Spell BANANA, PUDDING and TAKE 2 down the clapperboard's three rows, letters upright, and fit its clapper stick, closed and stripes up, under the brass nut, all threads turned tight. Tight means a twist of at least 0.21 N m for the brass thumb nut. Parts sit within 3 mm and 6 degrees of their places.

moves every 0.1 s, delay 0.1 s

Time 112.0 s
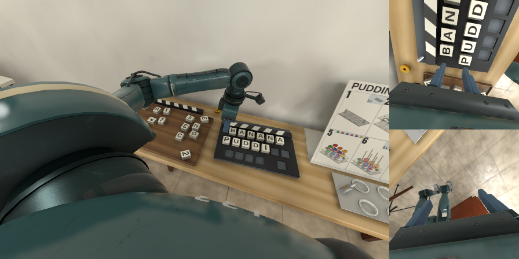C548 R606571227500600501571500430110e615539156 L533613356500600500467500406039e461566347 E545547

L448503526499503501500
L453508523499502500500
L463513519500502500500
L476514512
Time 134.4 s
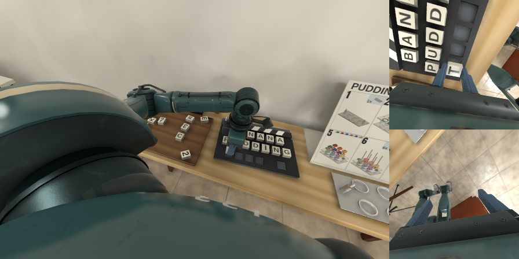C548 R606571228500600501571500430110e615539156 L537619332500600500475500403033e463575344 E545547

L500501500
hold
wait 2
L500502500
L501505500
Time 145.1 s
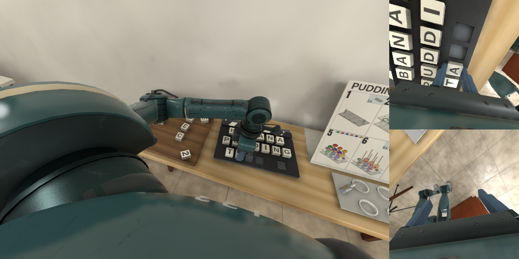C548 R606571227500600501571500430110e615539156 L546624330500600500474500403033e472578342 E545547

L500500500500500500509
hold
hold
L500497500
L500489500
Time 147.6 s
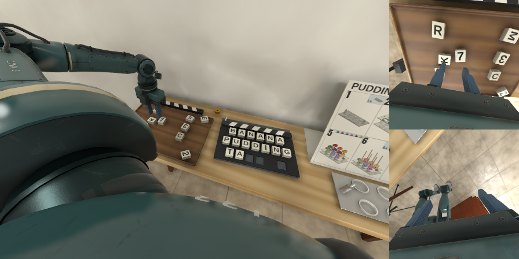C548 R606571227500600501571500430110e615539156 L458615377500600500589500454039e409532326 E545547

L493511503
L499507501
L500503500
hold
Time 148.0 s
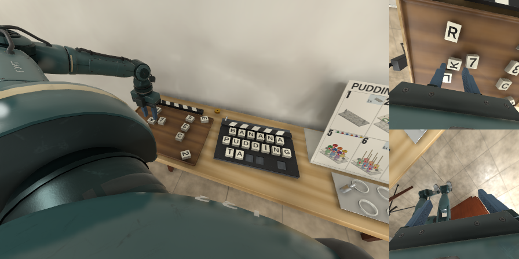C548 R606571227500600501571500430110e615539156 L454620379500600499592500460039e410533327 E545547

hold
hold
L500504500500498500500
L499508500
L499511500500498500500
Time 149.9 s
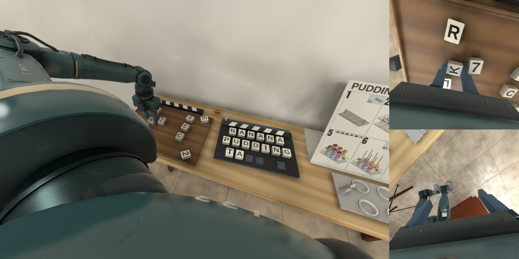C548 R606571227500600501571500430110e615539156 L454625379499600499593500462033e410535328 E545547

L510472495500504500500
L525478488500510500500
L539487481500516500500
L549495475500520500500
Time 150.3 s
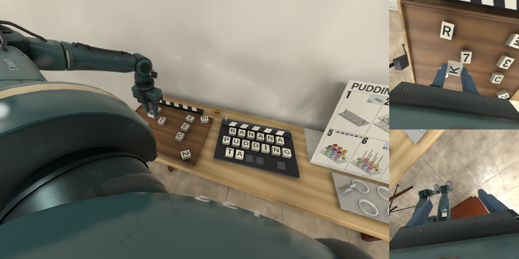C548 R606571228500600501571500430110e615539156 L459614376499600500589500455033e409531326 E545547

L553499473499522500500
L555500473499522500500
L556501473500523499500
L555501473500523499500e531538519
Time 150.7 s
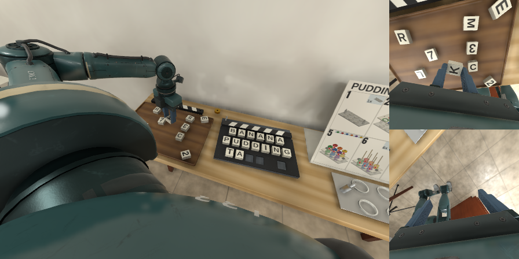C548 R606571227500600501571500430110e615539156 L481612365499600500571500430033e415543332 E545547

L555500472500523500500e539536520
L556499473500522500500e545534519
L555500473500522500500
L555501472500522500500
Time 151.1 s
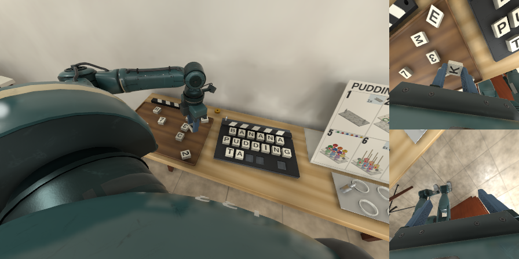C548 R606571227500600501571500430110e615539156 L505612353499600500544500410033e431559341 E545547

L554501473500522499500
L555500473500523499500
L555500473500522500500
L553502474500521500500
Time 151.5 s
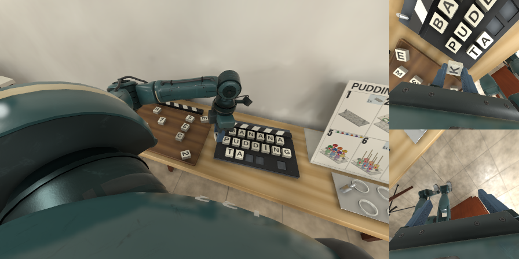C548 R606571228500600501571500430110e615539156 L529612341500600500511500401033e455570345 E545547

L550505475500520500500
L540510480500517499500
L530513485500513499500
L518512491500507499500
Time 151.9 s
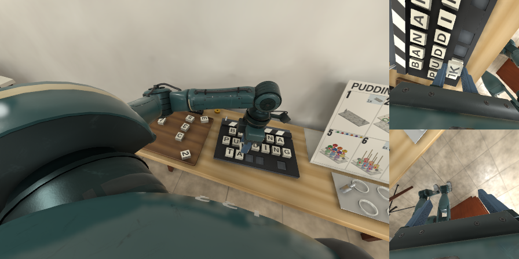C548 R606571228500600501571500430110e615539156 L550614330499600500482500402033e477574343 E545547

L509510495500503500500
L503507499
hold
L499501500
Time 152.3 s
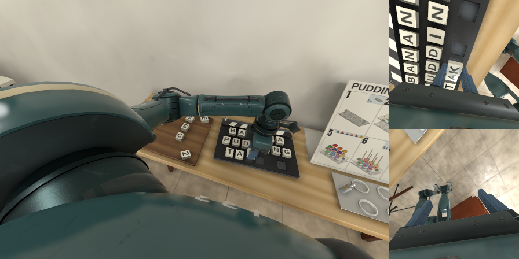C548 R606571228500600501571500430110e615539156 L555619328500600500475500403033e482576341 E545547

hold
hold
hold
L500502499
L500505498
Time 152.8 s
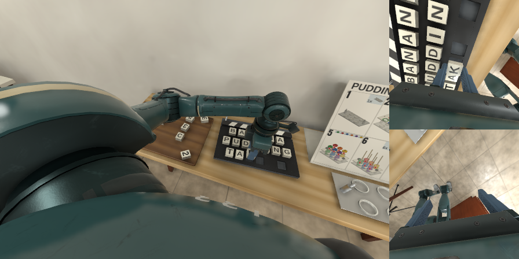C548 R606571227500600501571500430110e615539156 L555619328500600500475500403033e482576341 E545547

L500509498
L500510499500501500500
L500509500
L500507500
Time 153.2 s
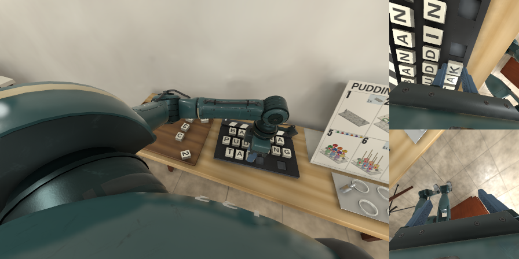C548 R606571227500600501571500430110e615539156 L555622327500600500475500403033e481577341 E545547

L500505500
Le500498501
hold
hold
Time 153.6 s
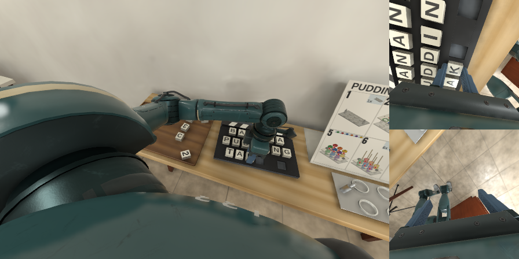C548 R606571228500600501571500430110e615539156 L555624327500600501474501403033e481577341 E545547

L500501500500500500510
L500501500500500500509
hold
L500500500
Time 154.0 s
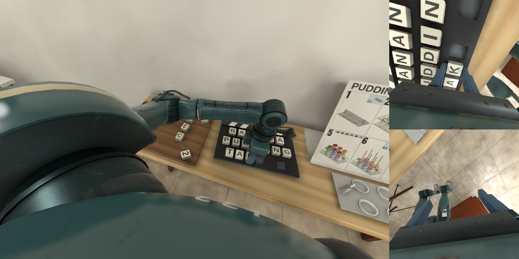C548 R606571228500600501571500430110e615539156 L555624327500600501475501403042e481577341 E545547

L500498500
L500491500
L500482501
L498477504500502500500
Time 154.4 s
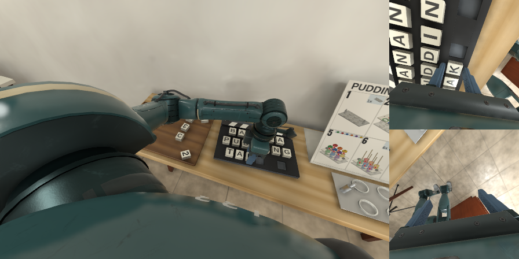C548 R606571227500600501571500430110e615539156 L555623327500600501474500403042e481577341 E545547

L494475509500505500500
L485481520499512500500
L477488533499519501500
L471495541499525501500
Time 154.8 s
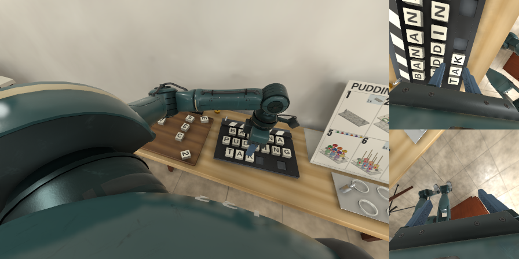C548 R606571228500600501571500430110e615539156 L552614331500600500466500406042e478572344 E545547

L468498544499527500500
L467500546499528500500
L467500547500528500500
L468500546500529500500
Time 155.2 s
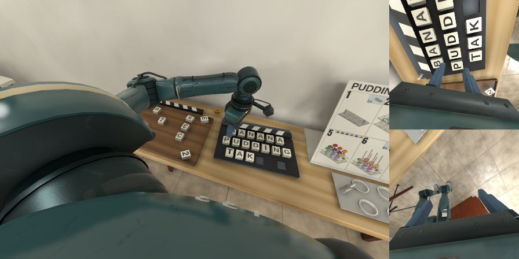C548 R606571228500600501571500430110e615539156 L539612350500600500433500426042e464566347 E545547

L467500546500529501500
L469502545499528501500
L471506542499526500500
L476511535500521500500
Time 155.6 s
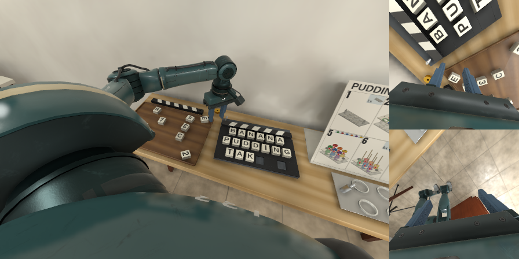C548 R606571227500600501571500430110e615539156 L525613370500600500409500459042e453562348 E545547

L482514525500516500500
L489514515500510500500
L495512508500505500500
L499507502
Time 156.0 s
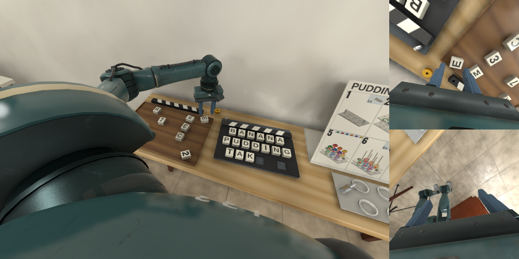C548 R606571227500600501571500430110e615539156 L516618382500600500402500482042e449561347 E545547

L500504500
hold
hold
hold
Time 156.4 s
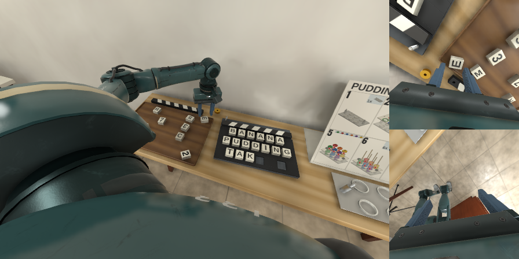C548 R606571227500600501571500430110e615539156 L516620382500600500401500484042e449562347 E545547

L499504496
L498508492
L498513494
L499515498
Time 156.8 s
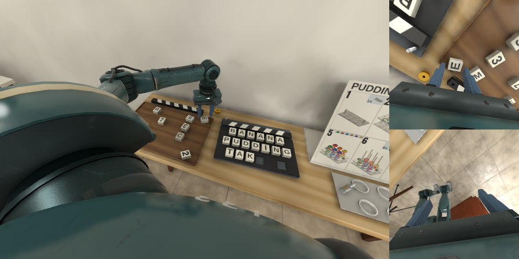C548 R606571228500600501571500430110e615539156 L516622381500600500401500484042e448562346 E545547

L500511500
L500505500
L500502500
L500501500
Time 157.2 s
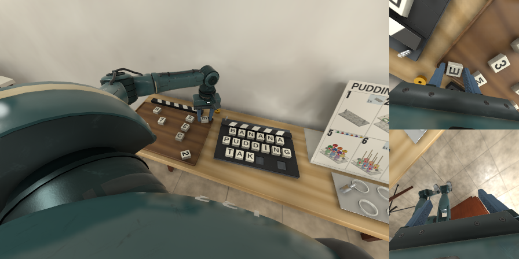C548 R606571228500600501571500430110e615539156 L515626380500600500401500484042e448564346 E545547

hold
L500500500500500500486
hold
hold
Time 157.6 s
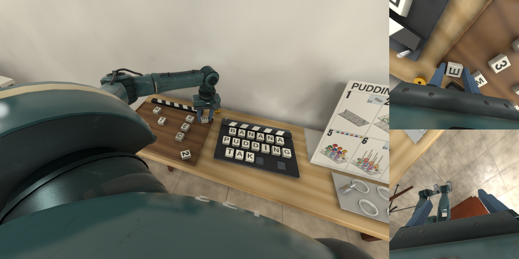C548 R606571228500600501571500430110e615539156 L515627380500600500401500484036e448564346 E545547

hold
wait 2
L500490500
L501479499e498489503
L503472496500498500500
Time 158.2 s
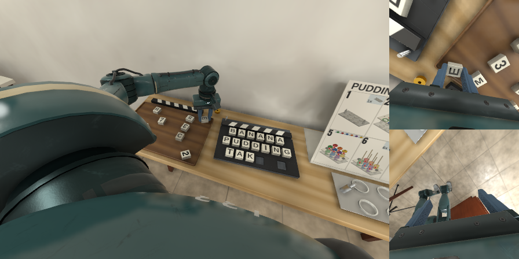C548 R606571227500600501571500430110e615539156 L515625380500600500401500484033e448563346 E545547

L507471491500495500500
L518478480500488500500
L530486468501481500500
L537494459501475500500
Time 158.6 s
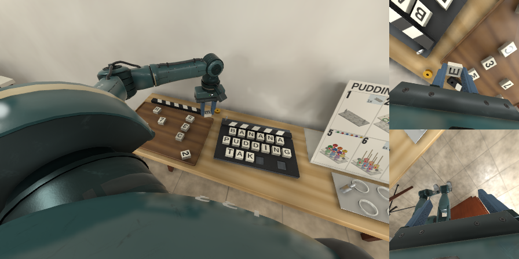C548 R606571227500600501571500430110e615539156 L519614376500600500403500475033e449560347 E545547

L540498455501473500500
L541501453500472500500
L542501453500471500500
L542501454501471500500
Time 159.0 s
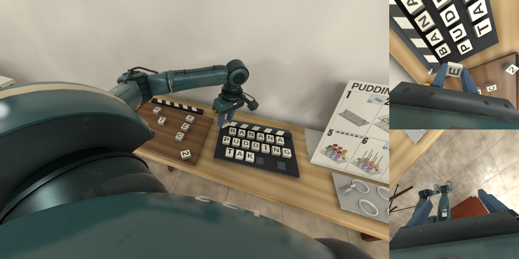C548 R606571227500600501571500430110e615539156 L536612357500600501420500441033e461565348 E545547

L541500454501472499500
L540500455501473499500e542509490
L537501459500475499500
L531504466500479499500
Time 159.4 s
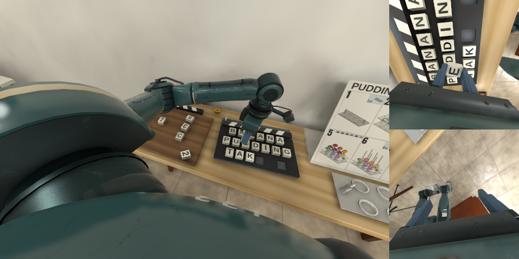C548 R606571228500600501571500430110e615539156 L554612337500600501450500413033e480570344 E545547

L522508475500484500500
L513513485500490500500
L507515493500495499500
L502511498
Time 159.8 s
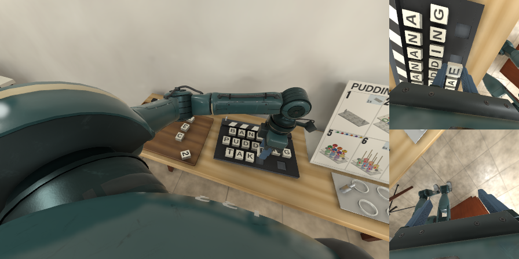C548 R606571228500600501571500430110e615539156 L564616325499600500473500404033e491574339 E545547

L500505499
L500502500
hold
hold
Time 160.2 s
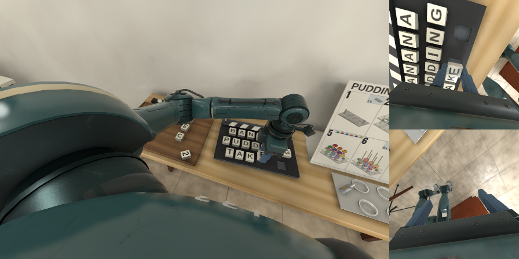C548 R606571228500600501571500430110e615539156 L565619325500600500475500403033e491575339 E545547

hold
L500503500
L501506500500499500500
L501510499
L501512499
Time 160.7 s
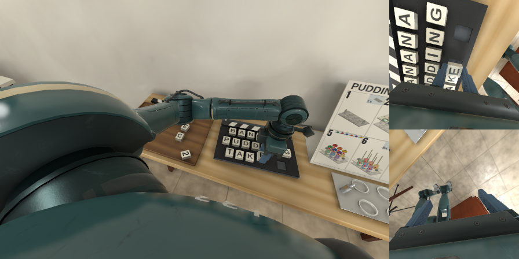C548 R606571227500600501571500430110e615539156 L565620325500600500475500403033e491576338 E545547

L500511500
L500508500
L500504500
L500502500
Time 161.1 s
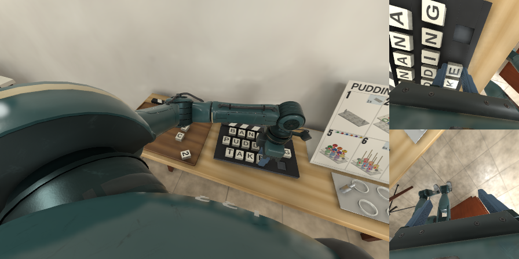C548 R606571228500600501571500430110e615539156 L565625324500600500475500403033e491578337 E545547

hold
hold
L500500500
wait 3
L500500500500500500510
L500500500500500500509
hold
